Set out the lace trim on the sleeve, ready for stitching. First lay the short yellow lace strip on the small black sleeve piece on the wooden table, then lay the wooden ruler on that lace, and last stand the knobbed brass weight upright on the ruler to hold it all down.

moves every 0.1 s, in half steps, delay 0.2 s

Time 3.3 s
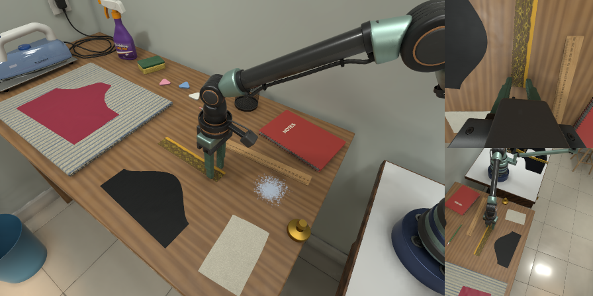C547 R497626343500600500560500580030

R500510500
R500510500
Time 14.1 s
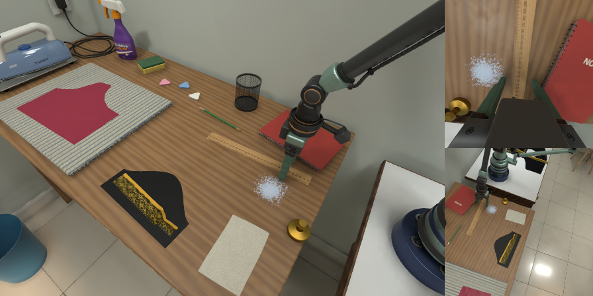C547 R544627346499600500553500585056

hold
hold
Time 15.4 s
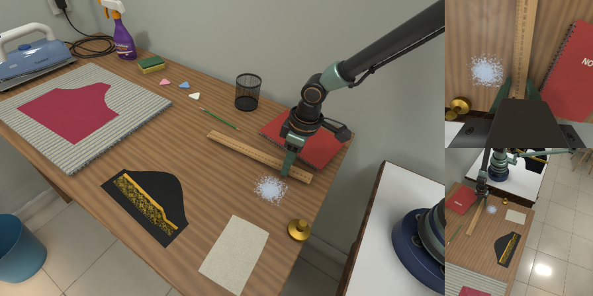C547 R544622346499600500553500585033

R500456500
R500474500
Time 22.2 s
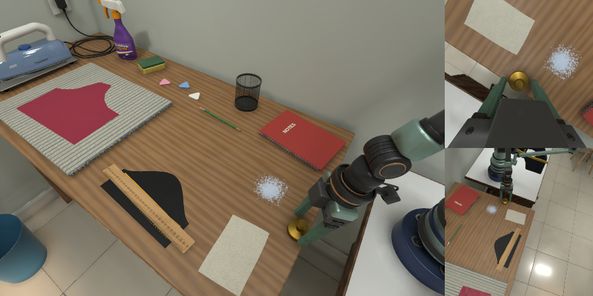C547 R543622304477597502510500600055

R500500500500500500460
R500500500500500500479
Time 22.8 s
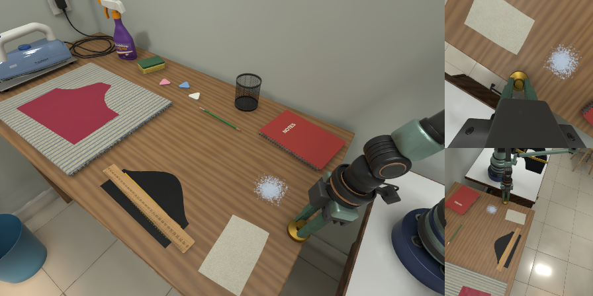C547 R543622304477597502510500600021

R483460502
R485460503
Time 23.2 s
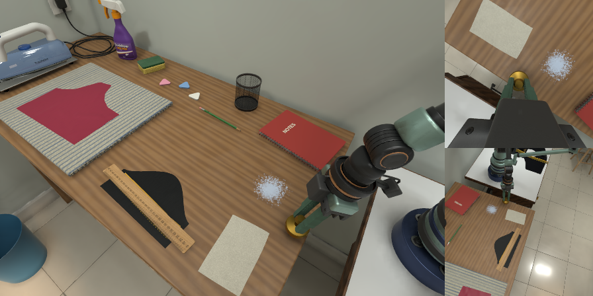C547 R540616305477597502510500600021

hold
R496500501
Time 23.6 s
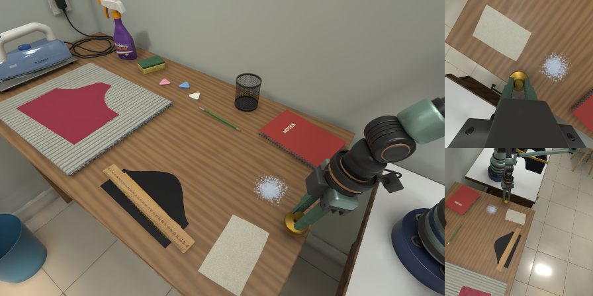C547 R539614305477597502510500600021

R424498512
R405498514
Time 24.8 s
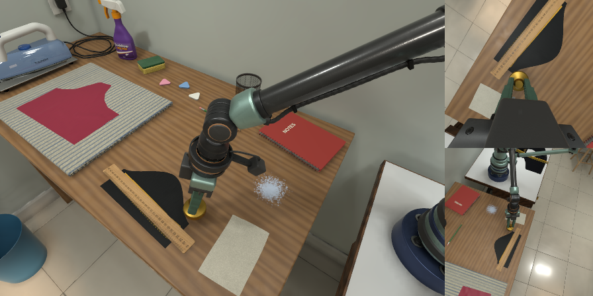C547 R484614313478598503511500599021

R418504511
R430518509
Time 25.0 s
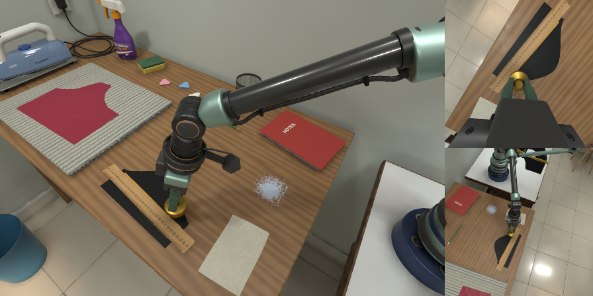C547 R472614314478598503512500599021

R452528506
R475530503
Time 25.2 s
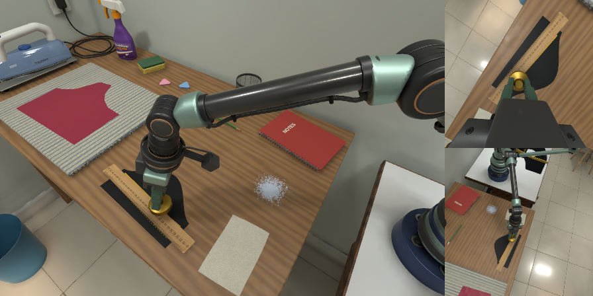C547 R464617315478598503512500599021

R492522500
hold
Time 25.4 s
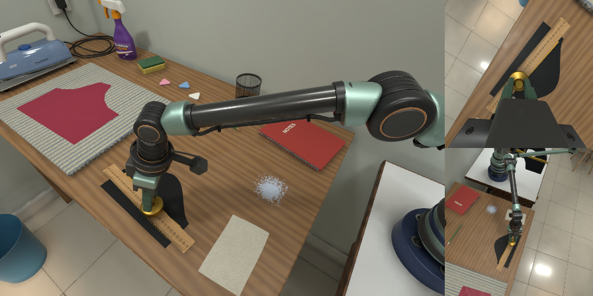C547 R461620316478597503512500599021

hold
hold
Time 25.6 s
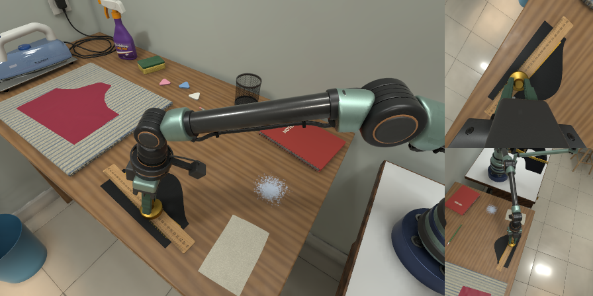C547 R461622316477597503512500599021

R500498500
R500500500500500500529
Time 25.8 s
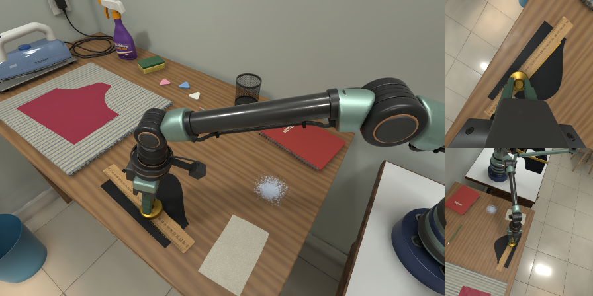C547 R461621316477597503512500599021

hold
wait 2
R502496500
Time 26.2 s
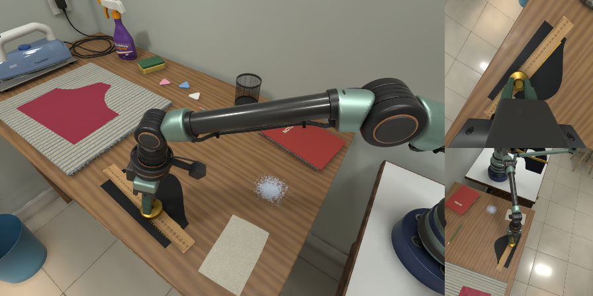C547 R461621316477597503512500599047

R508474500
R519446498500500500508
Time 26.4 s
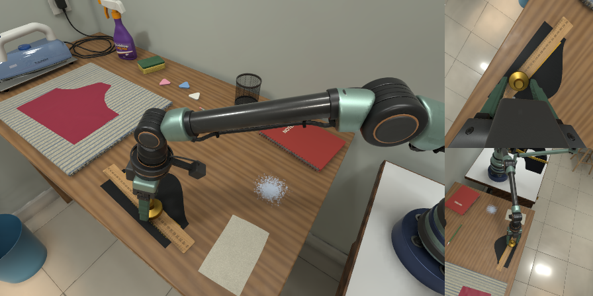C547 R461621316477597503512500599050

R534424495
R546416494499500496515
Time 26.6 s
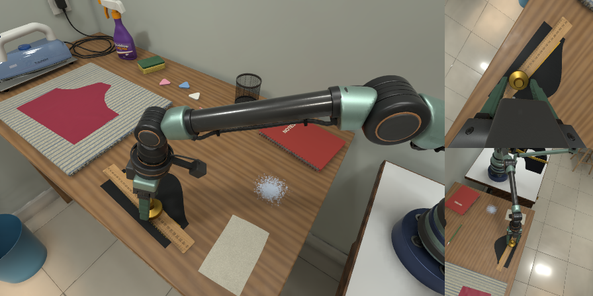C547 R462618316477597503512500599058

R557418494499500494500
R561428493499500494507
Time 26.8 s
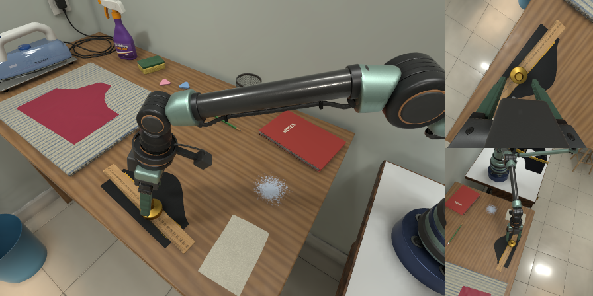C547 R465612315477597503512500599058

R552446495499500494500
R536464496
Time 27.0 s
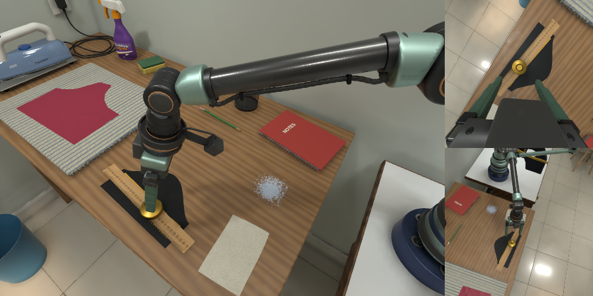C547 R470603315479598503512500599073

R517482498
hold
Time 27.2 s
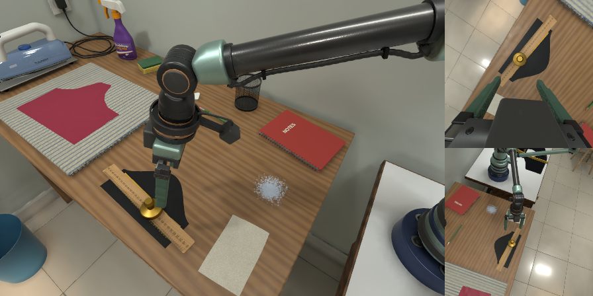C547 R477596314481598502512500599080

hold
hold
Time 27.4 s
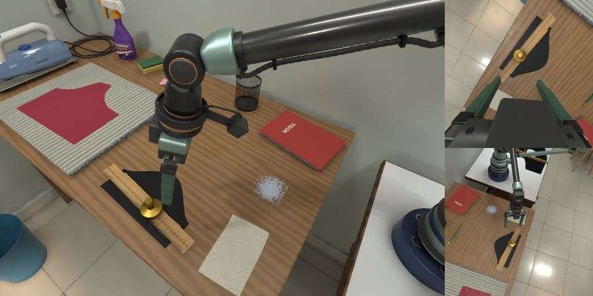C547 R478594314481598502512500599080

R500500500
hold
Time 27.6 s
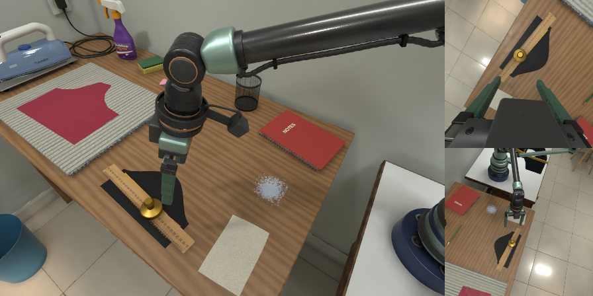C547 R479594314481598502512500599080

hold
hold
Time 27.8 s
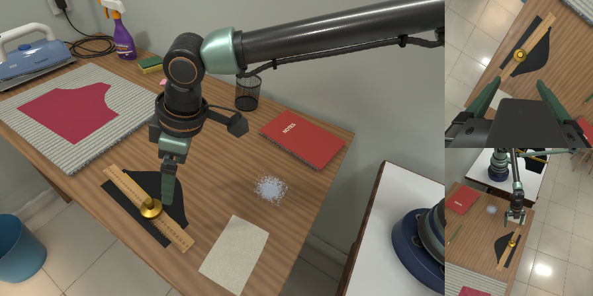C547 R479594314481598502512500599080

hold
hold
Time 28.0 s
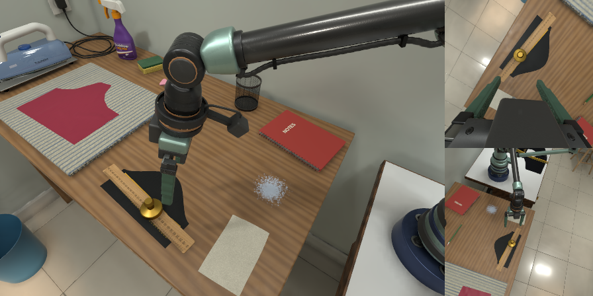C547 R479594314481598502512500599080

hold
hold
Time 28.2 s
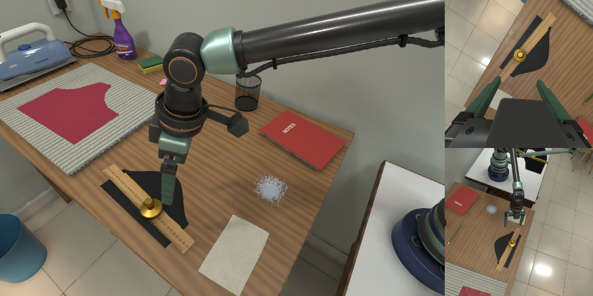C547 R479594314481598502512500599080

done
